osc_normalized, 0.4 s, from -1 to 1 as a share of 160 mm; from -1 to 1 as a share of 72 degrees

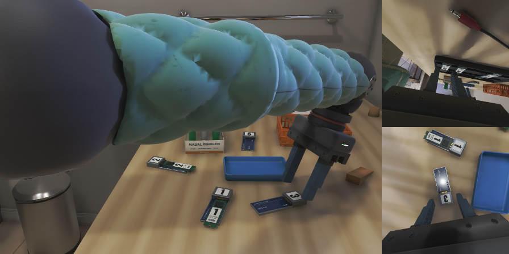R 897 77 36, -32 -12 -94, -35 94 0, 53. L 688 616 39, -13 -74 -66, 98 -18 0, 28. Base. Camera 723 -441 359, -4 93 -37, 100 4 -2

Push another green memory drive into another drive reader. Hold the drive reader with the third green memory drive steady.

[0.001, 0.006, -0.066, 0.000, 0.000, 0.000, 0.04, -0.003, 0.000, -0.057, 0.000, 0.000, 0.000, 0.49, 0.000, 0.000, 0.000]
